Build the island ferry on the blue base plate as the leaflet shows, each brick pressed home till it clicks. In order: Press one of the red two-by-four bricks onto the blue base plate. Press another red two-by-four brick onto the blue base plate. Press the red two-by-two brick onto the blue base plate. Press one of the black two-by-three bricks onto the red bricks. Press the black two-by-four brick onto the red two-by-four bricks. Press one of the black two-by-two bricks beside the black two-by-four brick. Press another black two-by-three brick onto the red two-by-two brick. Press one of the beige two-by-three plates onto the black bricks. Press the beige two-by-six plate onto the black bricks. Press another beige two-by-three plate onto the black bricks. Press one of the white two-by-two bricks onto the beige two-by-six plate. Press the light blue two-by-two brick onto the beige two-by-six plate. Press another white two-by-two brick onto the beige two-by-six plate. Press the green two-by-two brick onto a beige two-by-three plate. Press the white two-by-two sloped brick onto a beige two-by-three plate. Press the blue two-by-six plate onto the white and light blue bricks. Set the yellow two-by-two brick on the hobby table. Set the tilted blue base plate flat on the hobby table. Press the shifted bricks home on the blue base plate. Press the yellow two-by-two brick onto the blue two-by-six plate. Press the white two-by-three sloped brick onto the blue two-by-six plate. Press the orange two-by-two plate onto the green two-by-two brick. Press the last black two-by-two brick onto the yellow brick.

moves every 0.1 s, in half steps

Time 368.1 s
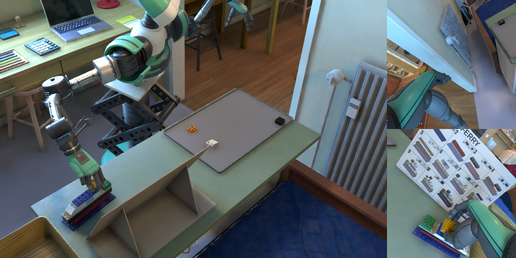C540 R416752480500600501579500438025t515526624i524567625m506567625r490543556l478542551e368721569 L558728734501600500408501538096t515512623i521394624m504394625r487393622l472396602e495748771

R495514504498500501500
R497514503
R499508502
R498506501
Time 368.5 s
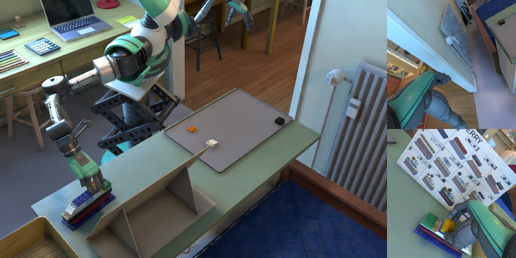C540 R415755480500600500579500438025t515526624i524567625m506567625r490543556l478542551e368721570 L558728734501600500408501538096t515512623i521394624m504394625r487393622l472396602e495748771

R498506501
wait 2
Rt504535486i498481494m500481492
R500510500t504539483i497479493m500479491
R498514501t505540482i497479492m499479490
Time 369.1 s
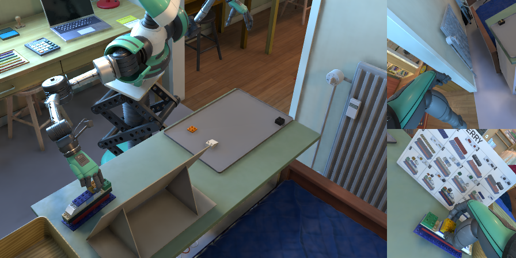C540 R415755480500600499579500438025t515526624i524566625m507566625r490543556l478542551e367722571 L558728734501600500408501538096t515512623i521394624m504394625r487393622l472396602e495748771

R498516501
R498518501
R496522501
R496522501
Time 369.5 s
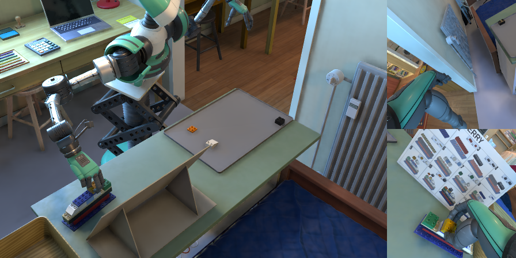C540 R415756481500600499579499438025t514526624i523566625m504566624r490543556l478542551e367722571 L558728735501600500408501538096t515512623i521394624m504394625r487393622l472396602e495748771

R496524501
R494528502
R499502496500500500500
R497500497502500501500
